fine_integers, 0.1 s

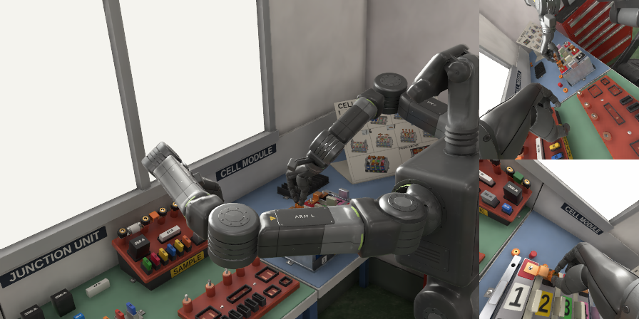R 443 34 989, 0 1 -100, 98 -18 0, 1, tips 15 35 124, 16 57 125, 6 44 75, -10 41 66, -22 39 59. L 486 333 1055, 0 0 -100, -1 100 0, 24, tips 15 -19 124, 15 -74 126, 6 -43 74, -10 -40 66, -22 -39 59. Base. Camera -412 1020 1724, 68 -61 -41, -69 -72 -8
44345,3389,98893,-24058,-20031,-133,83,1483,3480,12434,1587,5733,12541,614,4394,7455,-988,4054,6615,-2169,3908,5925,48620,33307,105548,92,-31405,-29,2419,1512,-1935,12437,1482,-7393,12556,642,-4314,7365,-979,-4022,6607,-2157,-3922,5906,0,0,0

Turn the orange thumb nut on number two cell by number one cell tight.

44326,3195,98213,-28483,-13053,49,436,1544,3548,12434,1420,6471,12711,606,4377,7377,-992,4066,6615,-2150,3909,5918,48689,33266,105471,95,-31396,-39,2464,1533,-1849,12459,1476,-7382,12557,638,-4328,7334,-982,-4033,6614,-2140,-3919,5909,-13,3,-1
